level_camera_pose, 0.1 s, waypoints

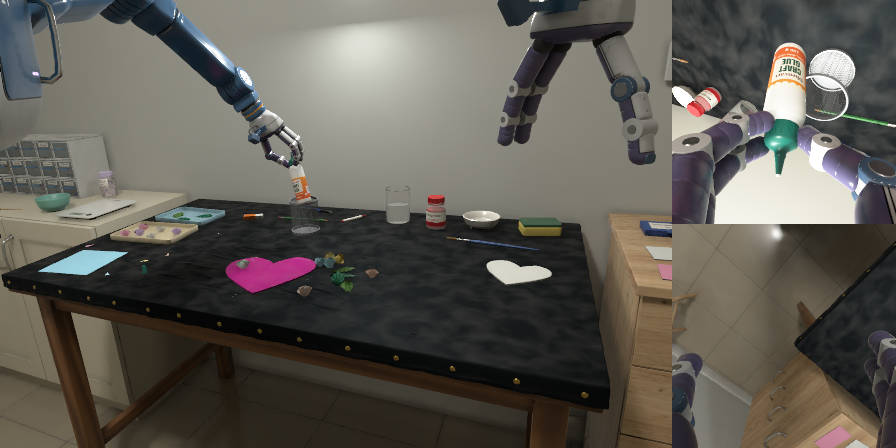R 221 69 453, 0 100 0, -37 0 93, 126, tips 0 -75 146, 12 74 147, -12 74 147. L -130 208 1224, 50 85 18, -80 38 47, 17, tips 0 17 144, 12 -15 146, -12 -19 146. Camera 425, -2 30 95, 100 5 0
R555517363500600500463500593126t500500500i500500500m500500500 L468552556550585518420538547017t500500500i500500500m500500500

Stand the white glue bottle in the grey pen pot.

R556518363500600500463500593126 L470548561548584526426523563003t500470483i500522490m500528487
